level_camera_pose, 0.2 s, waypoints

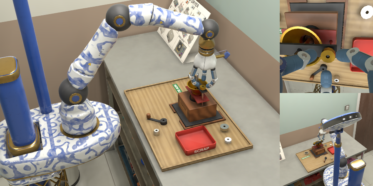R 202 908 1366, -4 99 12, -23 11 -97, 33, tips 0 -25 147, 21 12 146, -21 12 146. Base. Camera 1115, -3 57 82, 100 6 0
R550727592496599512477511403033t500500500i500500500m500500500 B500500500

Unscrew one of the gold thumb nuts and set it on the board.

R550727592496599512435507425032i500499500m500499500
